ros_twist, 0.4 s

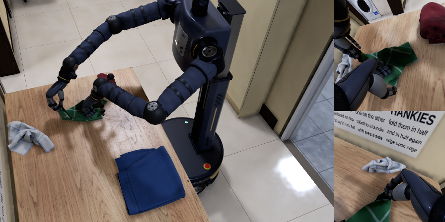R 727 30 868, -3 41 -91, 98 19 5, 0, tips 13 42 125, 21 50 126, 5 52 127, -13 47 122, -28 49 109. L 551 67 832, -20 17 -96, -73 63 26, 42, tips 15 -19 124, 21 -75 125, 4 -76 125, -12 -76 122, -27 -78 110. Base. Camera 628 1166 2046, -25 -62 -74, -95 31 6

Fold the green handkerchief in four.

right_twist: {linear: {x: 0.000, y: 0.000, z: 0.000}, angular: {x: 0.00, y: 0.00, z: 0.00}}
right_gripper: {position: 0.000}
right_thumb: {thumb_x: 0.000, thumb_y: 0.000, thumb_z: 0.000}
right_index: {index_x: 0.000, index_y: 0.000, index_z: 0.000}
right_middle: {middle_x: 0.000, middle_y: 0.000, middle_z: 0.000}
right_ring: {ring_x: 0.000, ring_y: 0.000, ring_z: 0.000}
right_little: {little_x: 0.000, little_y: 0.000, little_z: 0.000}
left_twist: {linear: {x: 0.000, y: 0.001, z: -0.022}, angular: {x: 0.00, y: 0.00, z: 0.00}}
left_gripper: {position: 0.042}
left_thumb: {thumb_x: 0.000, thumb_y: 0.000, thumb_z: 0.000}
left_index: {index_x: 0.000, index_y: 0.000, index_z: 0.000}
left_middle: {middle_x: 0.000, middle_y: 0.000, middle_z: 0.000}
left_ring: {ring_x: 0.000, ring_y: 0.000, ring_z: 0.000}
left_little: {little_x: 0.000, little_y: 0.000, little_z: 0.000}
cmd_vel: {linear: {x: 0.000, y: 0.000}, angular: {z: 0.000}}
